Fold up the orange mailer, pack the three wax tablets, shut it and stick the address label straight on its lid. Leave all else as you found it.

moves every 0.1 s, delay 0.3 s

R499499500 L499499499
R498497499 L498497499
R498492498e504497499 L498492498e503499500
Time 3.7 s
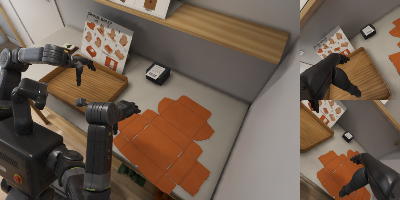C551 R478656353500600500544500590096t515488623i521606624m504606625r487607622l472604602e462654269 L426661421500600500456500410096t515512623i521394624m504394625r487393622l472396602e346641426

R497487497501500499500e506492498 L497486497501500499500e504496500
R497482497e506485496 L497481497e503490499
R497480497e505479495 L497479497e502486497
R498475498e504474495 L498476499e502482495
R498473499e502471496 L499473499e503481494
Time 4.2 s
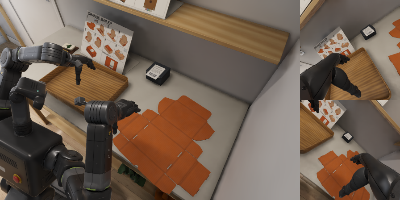C551 R478653353500600500544500590096t515488623i521606624m504606625r487607622l472604602e463652269 L426658420500600500456500410096t515512623i521394624m504394625r487393622l472396602e347640426

R499473500501500500500e501471496 L499473500501500500500e503481493
R499474500e501472496 L499475500e501481493
R499476500e501472495 L498476499e500480493
R498478499e501473495 L498478499e499481494
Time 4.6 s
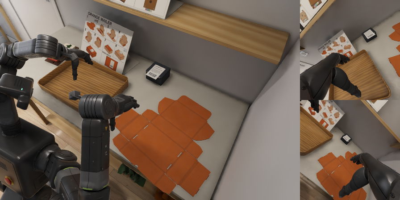C551 R477644352500600501544499590096t515488623i521606624m504606625r487607622l472604602e464642267 L426647419500600501456501410096t515512623i521394624m504394625r487393622l472396602e347632424

R499478500e500473495 L499478500e499480493
R499477500e500473496 L499478501e500481493
R499476500e499472497 L499476500e500480492
R498477500e500474497 L498478500e500482493
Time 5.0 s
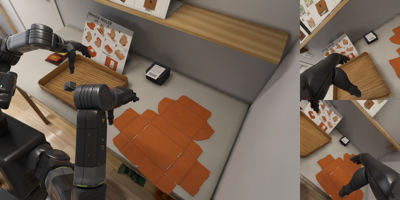C551 R477634352500600501544499590096t515488623i521606624m504606625r487607622l472604602e464629265 L426637419500600502456502410096t515512623i521394624m504394625r487393622l472396602e347624421

R498478500e500475496 L498479500e499482494
R499478500e500474496 L499479500e500481493
R499477500e499473497 L499477500e500480492
R499477500e499474497 L499477500e500481493
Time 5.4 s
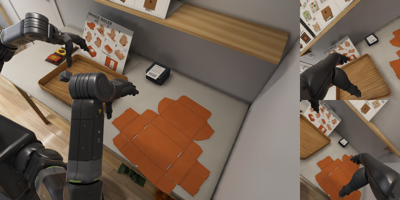C551 R477624352500600501544499590096t515488623i521606624m504606625r487607622l472604602e463618263 L426628419500600502456502410096t515512623i521394624m504394625r487393622l472396602e347616418

R499478500e500475498 L499479500e501482493
R499479501e500476498 L499480500499500500500e501482494
R499479501500500500500e500476498 L499479501e501482494
R499479501e500476498 L499479501e501483494
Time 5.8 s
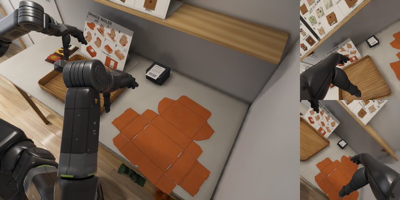C551 R477615352500600501544499590096t515488623i521606624m504606625r487607622l472604602e463606262 L426619419500600502456502410096t515512623i521394624m504394625r487393622l472396602e346608415

R499479501e500476499 L499479501e501483494
R499478501e500476499 L499479501e502483494
R499478501499500500500e500476499 L499479501e502483494
R499479501e500477499 L499480501e502483495
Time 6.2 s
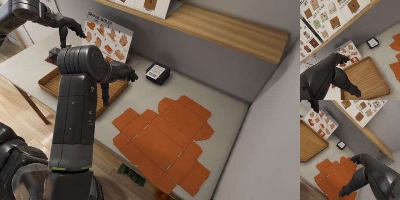C551 R477607352500600501544499590096t515488623i521606624m504606625r487607622l472604602e463595261 L426611420500600501456501410096t515512623i521394624m504394625r487393622l472396602e347600413

R499479501e501478499 L499481501e503484495
R499478501e501478499 L499479501e504484495
R499480501e501479499 L499480501e504485495
R499483501e502482498 L499484501e504488497
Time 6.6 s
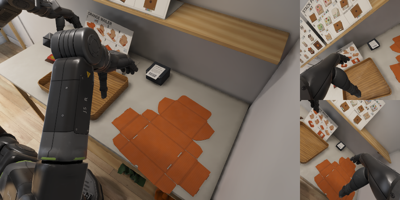C551 R478598352500600500544500590096t515488623i521606624m504606625r487607622l472604602e462585261 L426602420500600501456501410096t515512623i521394624m504394625r487393622l472396602e347593411

R499488501e503486498 L499488501499500500500e504492498
R499492501e503492499 L499492501e505497499
R499497501e503498501 Le505502499
L499499501
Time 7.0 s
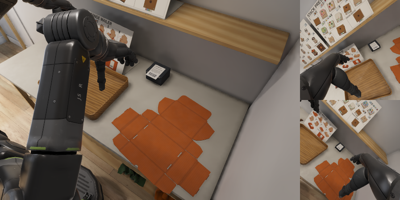C551 R478590353500600500544500590096t515488623i521606624m504606625r487607622l472604602e463576261 L426595420500600501456501410096t515512623i521394624m504394625r487393622l472396602e348587409

hold
hold
hold
hold
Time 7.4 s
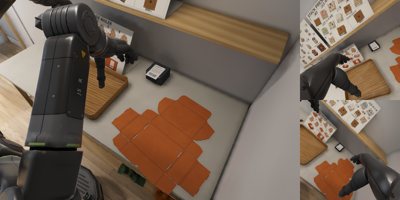C551 R478589353500600500544500590096t515488623i521606624m504606625r487607622l472604602e463573260 L426594421500600500456500410096t515512623i521394624m504394625r487393622l472396602e349587410

Li499500500m500508500r500502501
Li497500500m500530494r500525500l501510505
Li495500500m501553474r501555484l504540505
Li495500500m502551453r502559458l507562483
Lm502529457r502538446l506551456
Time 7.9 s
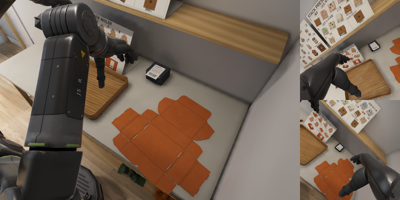C551 R478589353500600500544500590096t515488623i521606624m504606625r487607622l472604602e463573260 L426593421500600500456500410096t515512623i521394624m504396625r487393622l472396602e349587409

Lr501512463l503524456
Lr501501485l500502474
Lr500499497l500500494
Lr500500498l501500498
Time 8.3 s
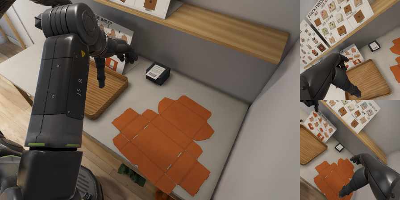C551 R478589353500600500544500590096t515488623i521606624m504606625r487607622l472604602e463573260 L426593421500600500456500410072t515512623i515395624m506455582r489459583l478459587e349587409

L499500501l501500498
L498505503501500500500l501500498
L498513506502499501500l500500499
L498521510502498502500l500499499e500516506
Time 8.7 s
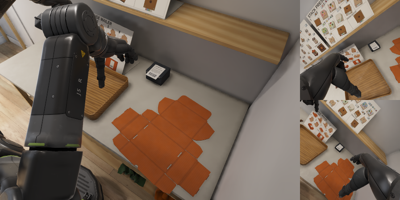C551 R478589353500600500544500590096t515488623i521606624m504606625r487607622l472604602e463573260 L426593421500600500456500410072t515512623i515395624m506456575r490460567l479462562e349587409

L498530513503498502500e500524509
L497539515504498502500e498532512
L496546515504498502500e498537513
L494554514505498502500e497544512
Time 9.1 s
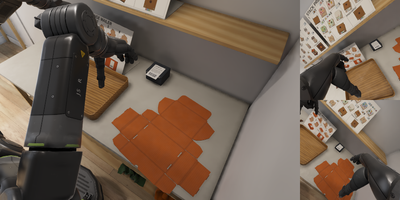C551 R478589353500600500544500590096t515488623i521606624m504606625r487607622l472604602e463573260 L426600424498600502457501410072t515512623i515395624m506456575r490460566l479461560e349591411

L492559511505498502500e496549510
L491563506505499502500e492552508
R499499500 L488567501505500502500e489557505
L486567495505501501500e486559501
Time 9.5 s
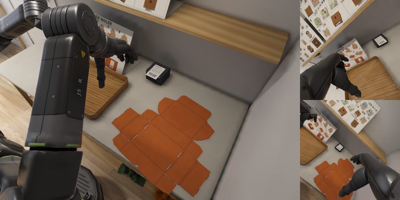C551 R478589353500600500544500590096t515488623i521606624m504606625r487607622l472604602e463574260 L425621430495599509460506409072t515512623i515395624m506456575r490460566l479461559e347607417

L484566488505501500500e484560497
L482562482504502498500e482558493
L480559477503502498500e479558489
L479553473502502497500e478553485
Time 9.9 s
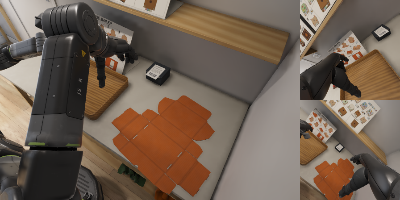C551 R478589353500600500544500590096t515488623i521606624m504606625r487607622l472604602e463573260 L420649430493598516459512409072t515512623i515395624m506456575r490460566l479461559e342630419

L478547469501502496500e478549482
L478538468500502495500e478544481
L479532469500502496500e479538480
L480525472499501496500e481532481
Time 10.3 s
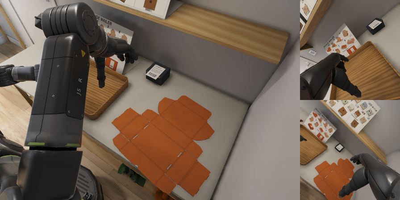C551 R478589353500600500544500590096t515488623i521606624m504606625r487607622l472604602e463573260 L412673420498598521457518411072t515512623i515395624m506456575r490460566l479461559e333654415

L483519475499501496500e483526482
L485514479499500496500e486521485
L488510484499500497500e489515488
L492507489e493509492
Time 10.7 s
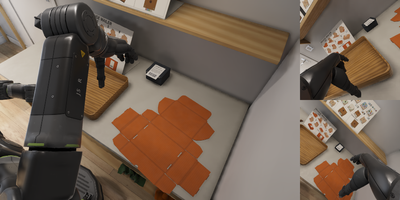C551 R478589353500600500544500590096t515488623i521606624m504606625r487607622l472604602e463574260 L404685407505598520457520412072t515512623i515395624m506456575r490460566l479461559e324670407

L496503495499501500500e497504496
L498500499499500500500
hold
L500499501
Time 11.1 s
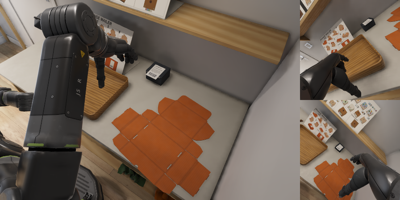C551 R478589353500600500544500590096t515488623i521606624m504606625r487607622l472604602e463574260 L400689400509598519457521412072t515512623i515395624m506456575r490460566l479461559e319677402

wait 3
R500500500
R503501498501499501500
R505502496501497501500
R507503495502496501500
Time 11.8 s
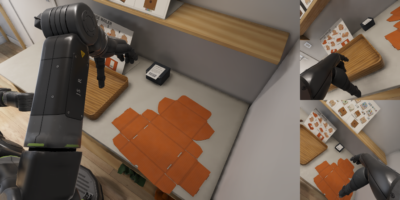C551 R478589353500600500544500590096t515488623i521606624m504606625r487607622l472604602e463574260 L400690400509598519457521412072t515512623i515395624m506456575r490460566l479461559e319678401

R508505495502496501500e512522497
R508507494503495501500e515527498
R509508495503494501500e515530499
R510510495503493502500e515532500
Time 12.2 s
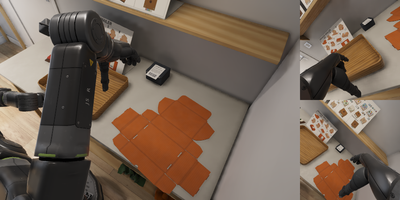C551 R481590351499600503541498591096t515488623i521606624m504606625r487607622l472604602e466578259 L400689400509598519457521412072t515512623i515395624m506456575r490460566l479461559e319678401

R511513496504492502500e515535502
R511515497505492502500e516541504
R510517499505490501500e516544508
R509518502505489501500e515545512
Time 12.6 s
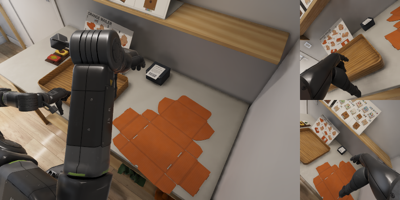C551 R485594348496600507532495595096t515488623i521606624m504606625r487607622l472604602e472590259 L400689400509598519457521412072t515512623i515395624m506456575r490460566l479461559e319678401

R507520506505488501500
R504522510506487501500
R502522514507486501500e511549528
R500521517507485500500e508547533
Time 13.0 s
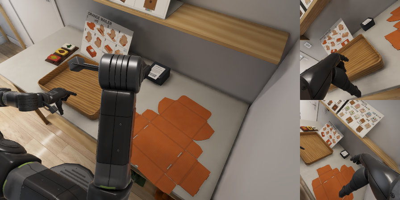C551 R489602348492599514518487597096t515488623i521606624m504606625r487607622l472604602e478607262 L400690400509598519457521412072t515512623i515395624m506456575r490460566l479461559e319678401

R496521521507485499500e505546538
R491520526507484499500e502544543
R487518530508483499500e499539548
R484515532509482498500e495536551
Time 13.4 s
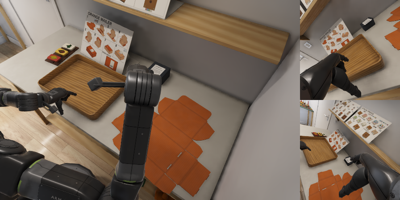C551 R490611354487597522498477597096t515488623i521606624m504606625r487607622l472604602e483628273 L400689400509598519457521412072t515512623i515395624m506456575r490460566l479461559e319678401

R480512535509482497500e492531554
R476510538509482497500e488526556
R474513543507483497500e484522557
R473522552502487499500e480520555
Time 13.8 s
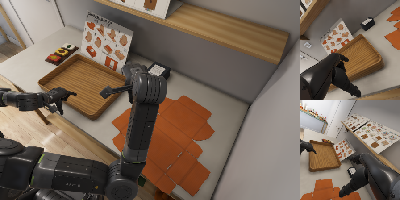C551 R484619367482594530474466590096t515488623i521606624m504606625r487607622l472604602e482645293 L400690400509598519457521412072t515512623i515395624m506456575r490460566l479461559e319678401

R472535563496492501500e476519551
R468550571490497502500e472519548
R462560571486499500500e469518543
R455565567485500497500e466517540
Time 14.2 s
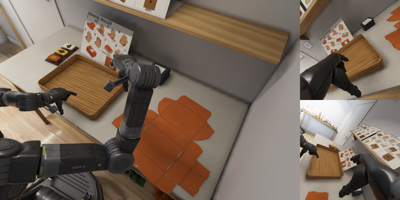C551 R474627387477592532454461580096t515488623i521606624m504606625r487607622l472604602e476654317 L400690400509598519457521412072t515512623i515395624m506456575r490460566l479461559e319678401

R452561558486499494500e466514534
R450557548488499492500e467512530
R449552540489498491500e467510527
R451546533491497490500e469508523
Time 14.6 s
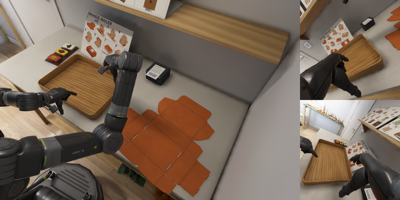C551 R457652415478597512451478585096t515488623i521606624m504606625r487607622l472604602e463661336 L400690401509598519457521412072t515512623i515395624m506456575r490460566l479461559e319678401

R456537526493497489500e472505519
R461531520495497489500e475504516
R467525514497497491500e478504512
R473519510498497493500e482503509
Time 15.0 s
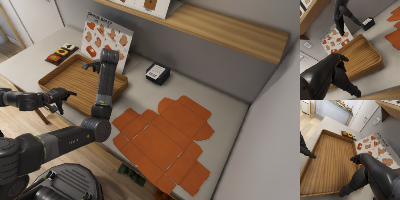C551 R437673431491599496446498584096t515488623i521606624m504606625r487607622l472604602e449665348 L400690401509598519457521412072t515512623i515395624m506456575r490460566l479461559e319678401

R479514507498498494500
R485509505499498495500
R492504503
R497500500
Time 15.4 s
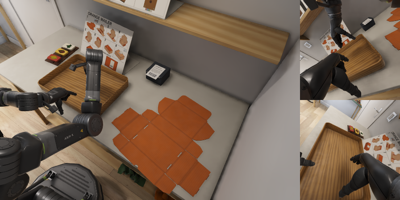C551 R425683437503599491443510581096t515488623i521606624m504606625r487607622l472604602e440666354 L400690401509598519457521412072t515512623i515395624m506456575r490460566l479461559e319678401

R499499499
hold
hold
hold
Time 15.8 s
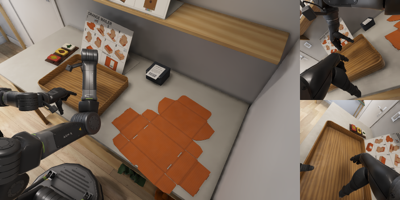C551 R422685438507599490442512580096t515488623i521606624m504606625r487607622l472604602e437666356 L400690401509598519457521412072t515512623i515395624m506456575r490460566l479461559e319678401

hold
hold
R499498498
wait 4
B500495498
B499487494
B498477489
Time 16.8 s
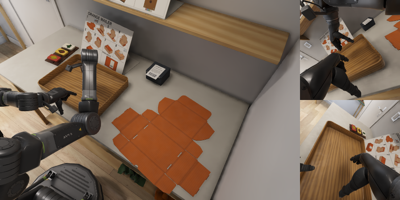C551 R422685438507599490442512581096t515488623i521606624m504606625r487607622l472604602e437666355 L400690401509598519457521412072t515512623i515395624m506456575r490460566l479461559e319678401

B498467485
B498458481
R503499498500500500500 B497451478
R501499499 B496446475
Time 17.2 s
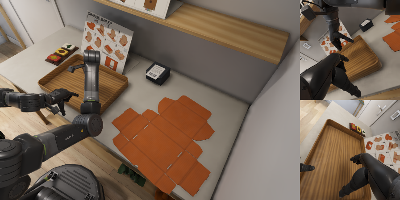C551 R427685435507599490443512581096t515488623i521606624m504606625r487607622l472604602e442666351 L405690398510598518456520413072t515512623i515395624m506456575r490460566l479461559e325678399

B495441473
B495437471
B495435470
B495433470
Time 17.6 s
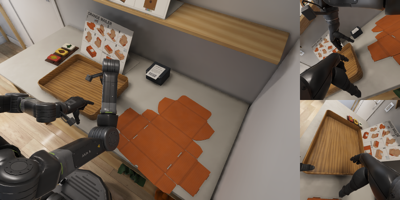C551 R452685419506599489449512585096t515488623i521606624m504606625r487607622l472604602e462666336 L428690384510598518450521416072t515512623i515395624m506456575r490460566l479461559e347678391

B495434470
B495437471
B495440473
B496446476
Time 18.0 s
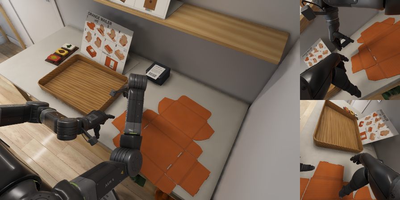C551 R484685396505599489456512589096t515488623i521606624m504606625r487607622l472604602e486666312 L456690363512598517443521420072t515512623i515395624m506456575r490460566l479461559e376678377

B497453478
B497460481
B498469486
B499477490
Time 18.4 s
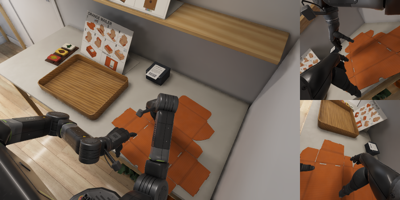C551 R512685371504599489463512592096t515488623i521606624m504606625r487607622l472604602e506666288 L482690341513598516437521425072t515512623i515395624m506456575r490460566l479461559e403678361

B500488494
hold
hold
hold
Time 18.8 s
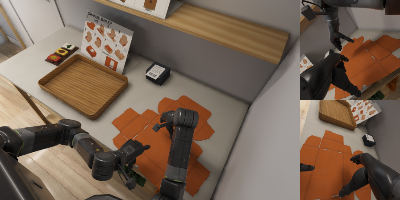C551 R526685357504599489467512594096t515488623i521606624m504606625r487607622l472604602e517666274 L495690328514598515434521428072t515512623i515395624m506456575r490460566l479461559e416678352

hold
hold
hold
hold
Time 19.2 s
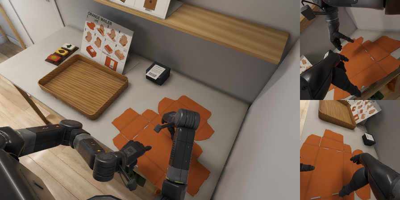C551 R526685357504599488468512594096t515488623i521606624m504606625r487607622l472604602e518666273 L495690328514598515433521428072t515512623i515395624m506456575r490460566l479461559e417678351

hold
hold
hold
hold
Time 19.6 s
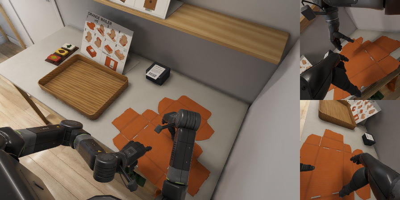C551 R527685356504599488468512594096t515488623i521606624m504606625r487607622l472604602e518666273 L495690327514598515433521428072t515512623i515395624m506456575r490460566l479461559e418678351

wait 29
Rt500501500i500499500m500499500r500499500l500499500 L499499499t500498501i500502501
R499499499t500504501i500498501r500495500l500497502e505498497 Li500505502
Rt500517504i500492503m500495501e507497496 L498500498
Rt500506501i500494501m500495500 Lt500494502i500510503m500500499r500500499
R499499499i500495500r500497500l500497501e506497497 L499500499t500496501i500502500m500501500r501500500
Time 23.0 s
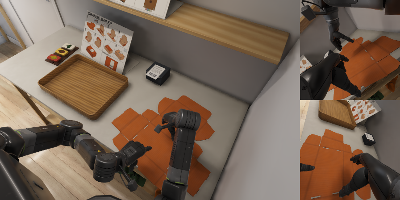C551 R527685356504599488468512594096t515489623i521605624m504606625r487606622l472603603e518666273 L495690327514598515433521428071t515511623i515395624m506456575r490460566l479461559e418678351

R498500499t500498499i500501499m500496500r500495500l500497502e507496495 L499501499t500495501i500502500
R499500499t500500499i500504498m500495500r500495500l500498501e506496496 L499502499t500484503i500512502m500500498r500500498l500500498
R499500499t500503500i500502498r500495500e505497497 L499502499t500497500i500502500m500499500r499500500l500501500
R499501499t500503500i500499498m500496500r500496500 L498502499t500500499i500501499l500500501
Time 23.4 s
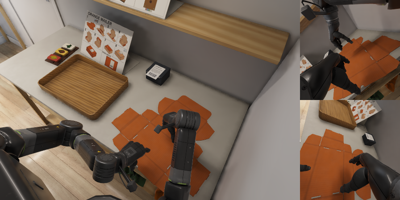C551 R527685356504599488468512594086t515497625i521595627m504601625r488600622l472600605e520665272 L495690327514598515433521428061t515506625i515403626m506456574r490460566l479461559e418678351

R499502499t500505501i500504499m500499500r500499500l500497501 L498502499t500503498i500495498m500500501
R499502499t500518500i500498501m500495499r500498500l500496502 L499503499i500500499r500500501
R499502499t500503500i500497500m500496500r500495500l501500500 L499504499t500498499i500503499
R499502499t500499499i500492499m500495500l501497502 L499504500t500497499i500504499
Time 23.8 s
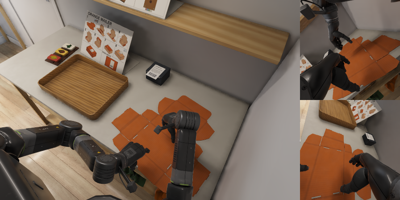C551 R526686356504599488468512594080t515499625i521594626m504595626r488594622l472598605e522664270 L495691327514598515433521428054t515501625i515407626m506456574r490460566l479461559e417678351

R499502499t500498499i500495498m500495500r500495500l501496502 L499505500t500496499i500505496
R499503500i500494499m500495500r500495500 L499505499t500495496i500506493
R499504500t500503500m500495500r500495500l500496502 L499506499t500494493i500505492
R499504499t500504500i500495500m500495500r500495500l500495501 L499506500i500504492
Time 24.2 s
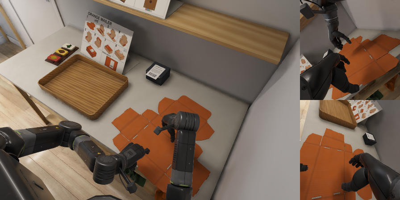C551 R526687356504599488468512594070t515505625i521590626m504590625r488590622l473595607e522665270 L495693327514598515433521428050t516498624i515410625m506456574r490460566l479461560e416679351

R499504499t500509500i500496500m500498500r500495500l500492501 L499507500t499497493i500504492
R499504499t501520498i500490500m500496500r500496500l500493500 L500507499t500495491i500503493
R499505500t500502500i500496500m500496500r500496500l499498500 L500509499t500495491i501504494
R499506500t500499500i500496500m500495500r500496500l499497500 L499513499t501495493
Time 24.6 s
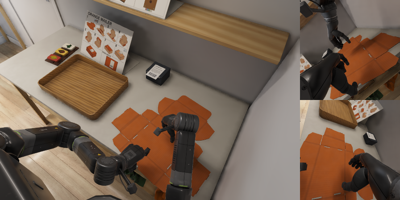C551 R526689356504599488468512594060t515510624i521584625m504584625r488584622l473588609e522665269 L494696327514598515433521428039t516491617i515418615m506456574r490460566l479461560e415680350

R499507499t499497501i500496500m500495500r500495500l500496500 L499519500t500496501i501505499m500500499r500500499l500500499
R499507499m500495500 L500530501t500498499i499500500m500501500r500499500l501500500e489505499
R500508500t500505500m500499500r500495500l500494500 L501537501i500499500e488505498
R499512501t501517497i500492499m500496499r500497500l500496500 L500525501m500500501e492504498
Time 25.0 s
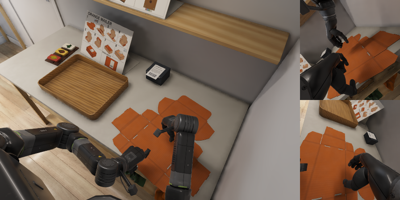C551 R526692356504599488468512594047t515517624i521578625m504579625r488578622l472582609e521666269 L495701326514598515433521428031t516485608i516423607m506456574r490460566l478461560e413681350

R497519501t500501500i500499500m500499500 Li500499500
R494533503t501510498i500493499m500495499 L499500499
R492543505t499493501i500502500m500498500 Lr500501500
R494537504
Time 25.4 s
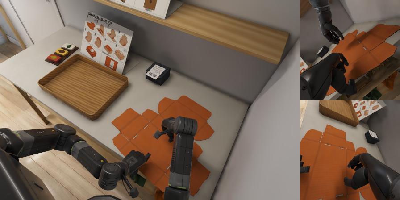C551 R526697356504599488468512594031t516527623i521571625m504575625r488573622l472575609e520668268 L495713327514598515433521428029t516484607i516422608m506457574r490459566l479461560e409683349

R497524501m500500501
R500516500
R499514499
R500509499
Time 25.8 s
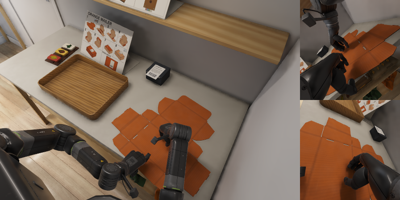C551 R524712358504599488468513594035t515523624i521572625m504572625r488573622l472575609e516672268 L495713327514598515433521428029t516484607i516422608m506456575r490460566l479461560e408683349

R500509497i500503501
Ri501504502m499504501
Ri501505502
Ri501506502m499505501
